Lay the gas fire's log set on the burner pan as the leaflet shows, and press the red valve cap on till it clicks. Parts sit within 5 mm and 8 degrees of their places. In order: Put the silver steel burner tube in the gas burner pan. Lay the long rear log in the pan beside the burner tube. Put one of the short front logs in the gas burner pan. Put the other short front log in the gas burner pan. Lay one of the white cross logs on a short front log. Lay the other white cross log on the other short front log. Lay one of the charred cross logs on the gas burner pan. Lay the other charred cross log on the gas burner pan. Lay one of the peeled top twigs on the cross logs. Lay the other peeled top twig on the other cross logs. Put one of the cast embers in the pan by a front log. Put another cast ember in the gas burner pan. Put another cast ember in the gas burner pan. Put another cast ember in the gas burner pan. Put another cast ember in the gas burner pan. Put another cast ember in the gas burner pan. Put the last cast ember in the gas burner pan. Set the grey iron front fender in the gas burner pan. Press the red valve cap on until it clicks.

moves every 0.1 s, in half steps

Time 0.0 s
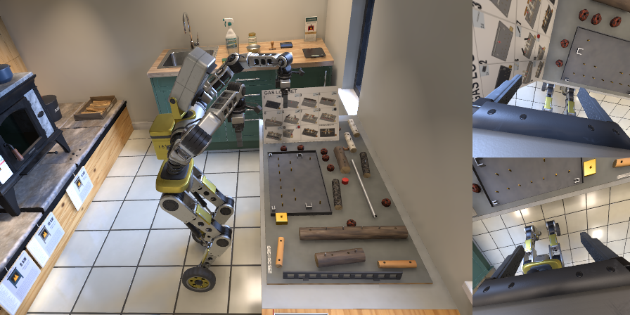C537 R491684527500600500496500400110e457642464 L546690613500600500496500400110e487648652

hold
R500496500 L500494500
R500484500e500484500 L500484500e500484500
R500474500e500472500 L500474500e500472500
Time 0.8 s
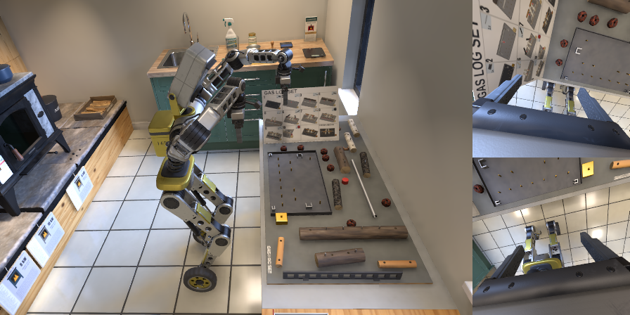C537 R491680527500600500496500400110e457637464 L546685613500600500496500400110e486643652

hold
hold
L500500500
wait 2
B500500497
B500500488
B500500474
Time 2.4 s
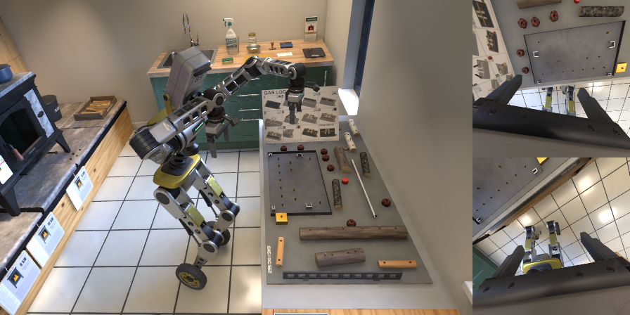C537 R469680502500600500460500409110e415637456 L553685561500600500460500409110e512643619

B500500433
B500500441
B500500452
R502500501 L501500503 B500500464
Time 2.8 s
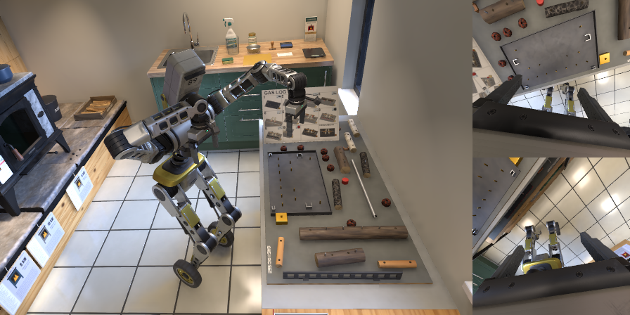C537 R457680494500600500444500417110e395637458 L550685537500600500444500417110e520643601

B500500477
L501500503 B500500490
R502500501 L501500503
hold
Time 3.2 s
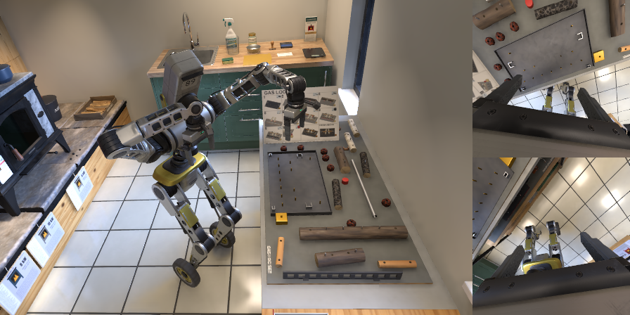C537 R453680492500600500440500420110e391637459 L548685532500600500440500420110e521643597

hold
hold
hold
B501500495
B504500486
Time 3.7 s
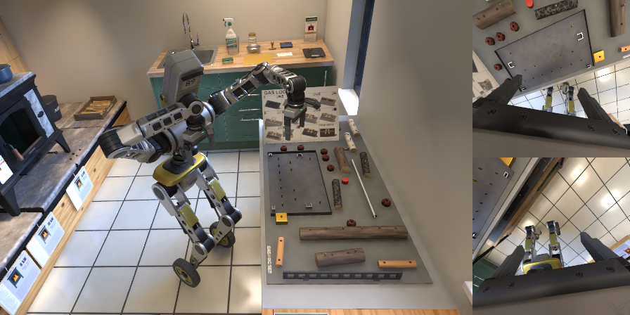C537 R454679492500600500440500420110e390637459 L548685532500600500440500420110e521643597

B506500475
B509500466
R498500499 L499500497 B511500457
B514499448
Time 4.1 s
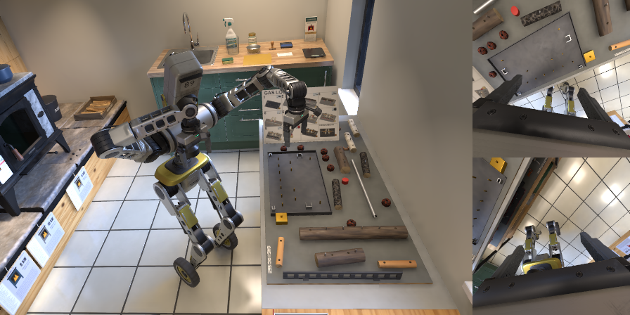C537 R449679487500600500433500426110e383637460 L547685517500600500433500426110e526643585

B515499440
B517499433
B518499428
B520498424
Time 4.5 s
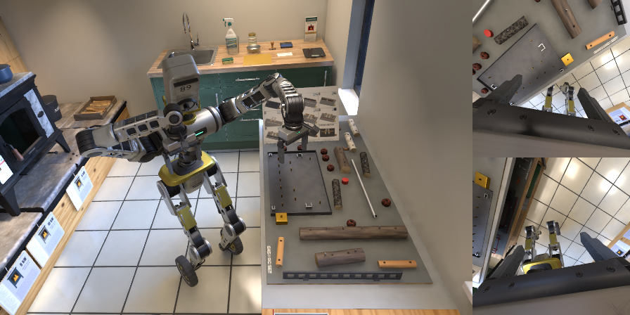C537 R437679477500600500420500440110e368637464 L540685488500600500420500440110e532643558

L499500497 B520498421
R498500499 B521499418
B521499418
B521498419
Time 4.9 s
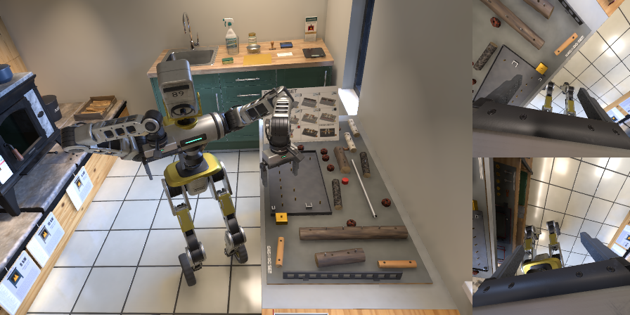C537 R421679469500600500408500461110e350637473 L523685454500600500408500461110e533643525

B520498421
B519499424
B518499429
B517499434
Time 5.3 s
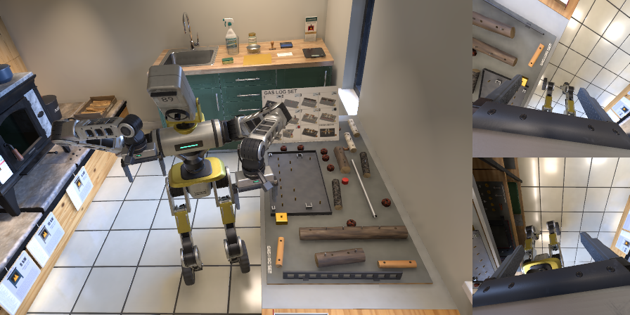C537 R405679465500600500401500483110e336637484 L501685428500600500402500483110e526643494

B515499441
B513499449
R502500501 B510499458
L504500502 B508500467
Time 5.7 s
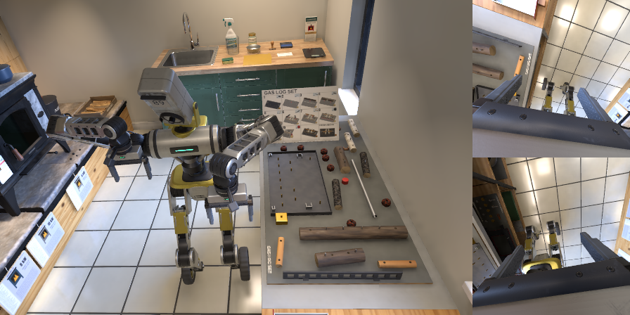C537 R393680464500600500400500498110e328637494 L482685412500600500400500498110e517643474

B506500477
B503500488
L502500501
hold
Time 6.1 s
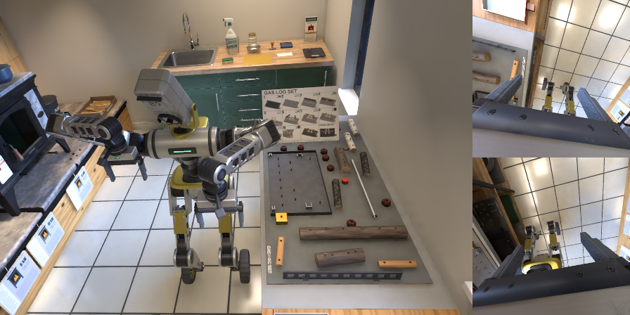C537 R389680464500600500400500503110e326637497 L476685409500600500400500503110e514644469

hold
R501500498
hold
hold
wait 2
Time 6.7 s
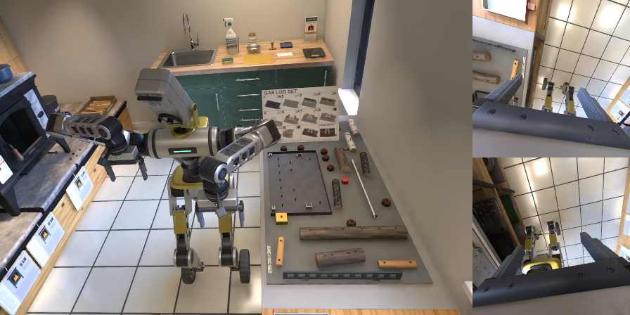C537 R390679464500600500400500503110e327637497 L477685409500600500400500503110e515643469

L497502501501498503500
L496506500501494507500
L491510500501490512500
L488512501502486514500
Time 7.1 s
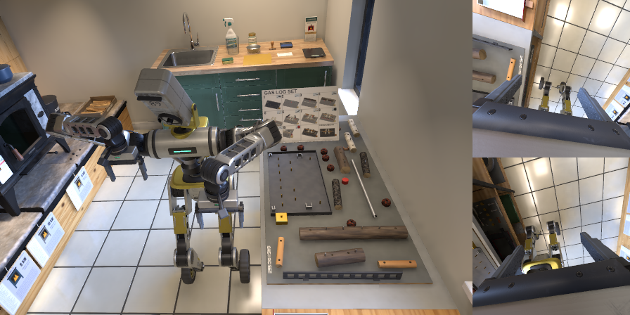C537 R390680464500600500400500503110e327637497 L476686409497600500400497500110e516644469

L485514504503484517500
L483514503503480521500
L479514503505476527500
L478512505508472530500
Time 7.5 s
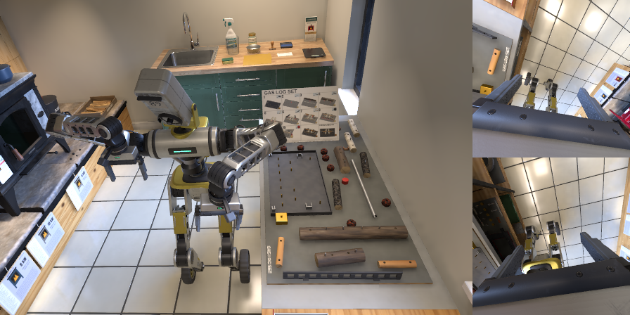C537 R390679464500600500400500503110e327637497 L472689410480598501403480484110e520648470

L475512506510466531500
L472508507512462535500
L470504508517460539500
L472498507522456542500
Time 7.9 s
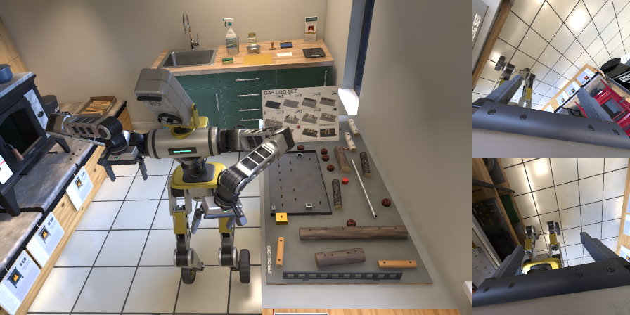C537 R390679464500600500400500503110e327637497 L466691411455589501419460457110e528653472

L473492505528452544500
L475486506532450549500
L480478506538446551500
L488472503544444552500
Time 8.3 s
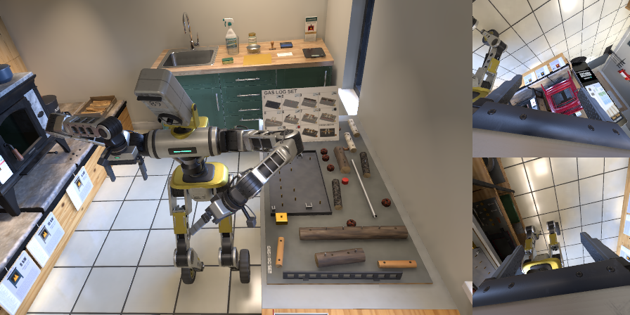C537 R390680464500600500400500503110e327637497 L461688412427569497458453422110e537660476

L494464499549444554500
L504460495557444558500
L515456492562444560500
L527454489568444563500
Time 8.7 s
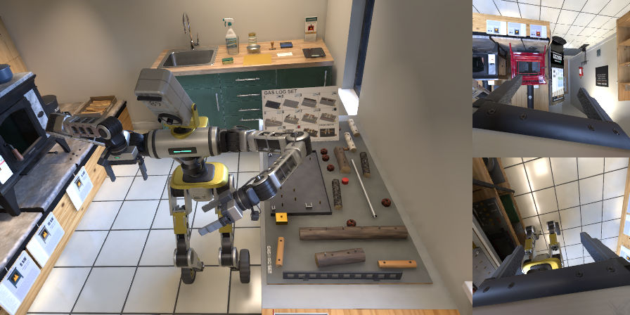C537 R390680464500600500400500503110e327637497 L461680411409537484511484402110e546667483

L540456486572446567500e542544551
L553456481578448573500e539544554
L561440469574448577500
L552410452548450571500
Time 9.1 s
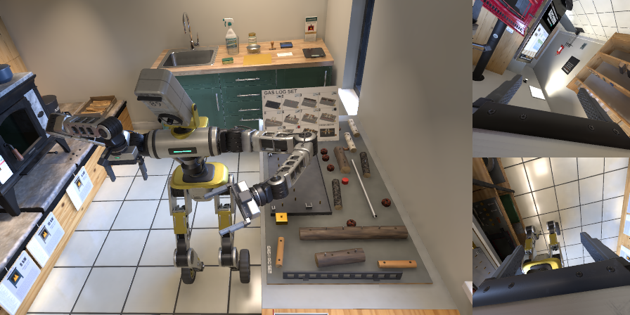C537 R390680464500600500400500503110e327637497 L472669407410503457539549422110e554675495

L537382436517452557500e499490502
L527376429503452541500e488470483
L528386431502452529500e483462479
L530404441509452524500e481458480
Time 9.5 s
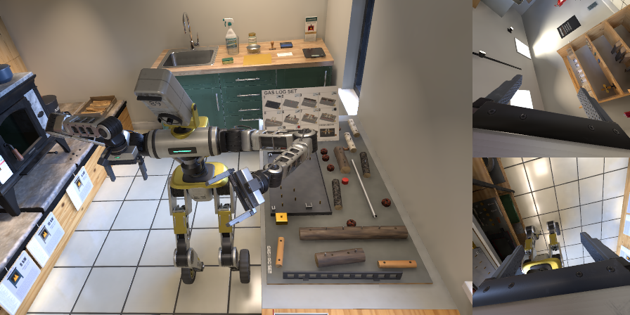C537 R390679464500600500400500503110e327637497 L479645393433480429542569441110e552670493

L530426450516454518500e481458484
L527446462524456514500e478456485
L523466475531460508500e478454490
L515484492537464502500e477452493
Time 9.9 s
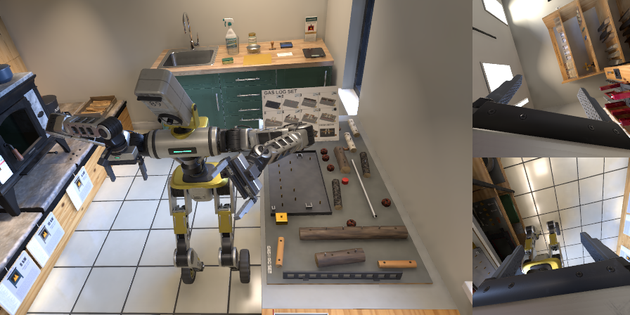C537 R390680464500600500400500503110e327637497 L485633385461488409548582469110e548661490

L517504506543468498500e479456497
L549528519548470505500e498482510
L611556533552468520500e526526525
L662582546553464538500e547564545
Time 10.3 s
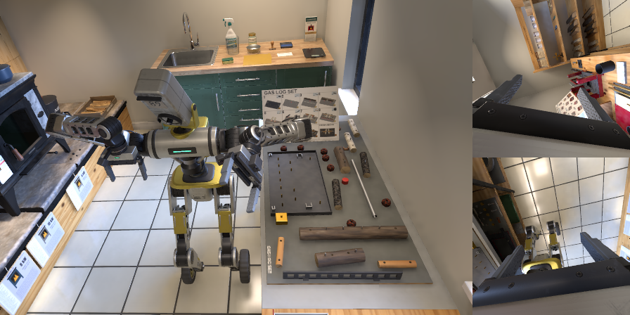C537 R389680464500600500400500503110e327637497 L497638389482519403545589510110e548658492

L677608555552460553500e552578558
L670632561552450571500e545578563
L658646568553438580500e536572568
L645648582550430581500
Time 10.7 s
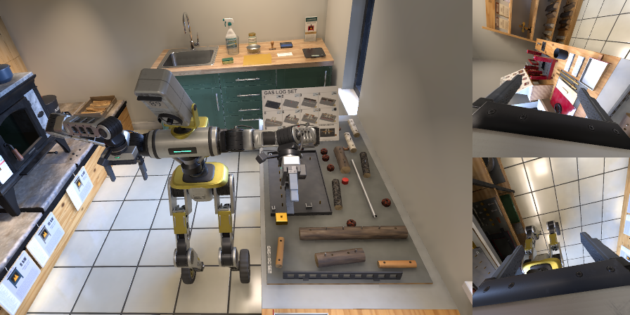C537 R390679464500600500400500503110e327637497 L528660400496547412498588547110e558674506

L631640597548426576500
L617626613544426570500
L602612621542424562500
Re498500499 L588600628538424556500e502524585
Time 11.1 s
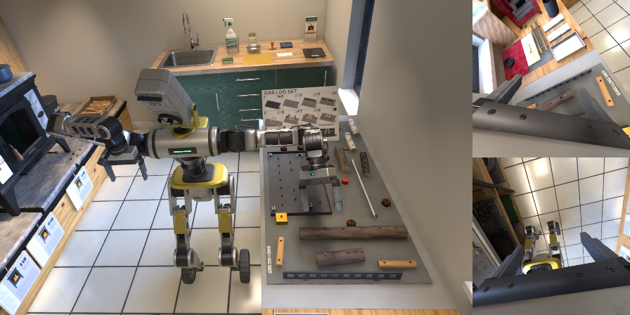C537 R390679464500600500400500503110e327637497 L557691425505576436424545547110e561685523

L574586633537424548500e497514585
L564570636536426541500e493504581
L551554635532428535500e488502576
L541542632530430530500e484498570
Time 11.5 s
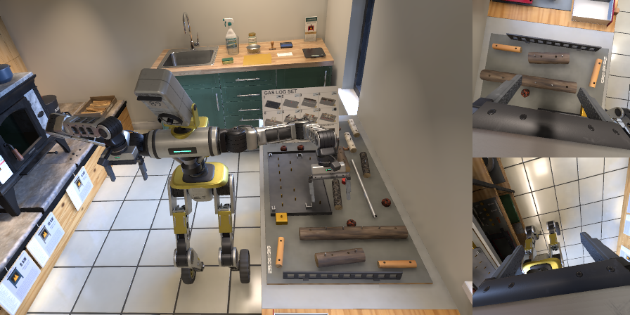C537 R390680464500600500400500503110e327637497 L570707454506591460400508504110e559686541

L533532626528432524500e483494565
Re502498501 L525522620527436522500e480486561
L518516611525442518500e477482553
L515512594523446513500
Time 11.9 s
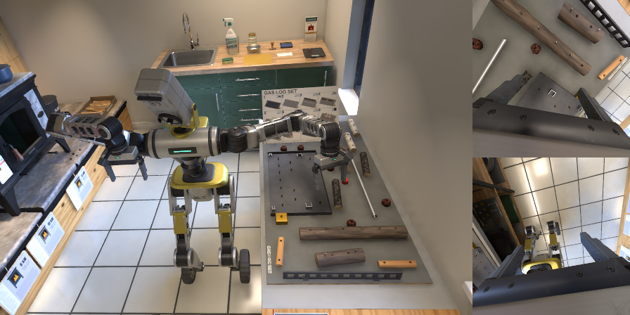C537 R390680464500600500400500503110e327637497 L576712479504598481409496458110e554684555

L514514573520450509500
L512518554516456508500
L511520543513462506500
L511518534509466504500
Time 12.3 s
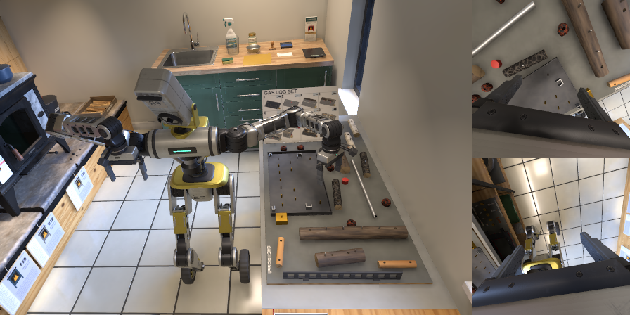C537 R390680464500600500400500503110e327637497 L578716492502600494429497430110e552682560

L510516529507472503500
L509514522507476503500
L506510516505482503500
L504508511504486502500
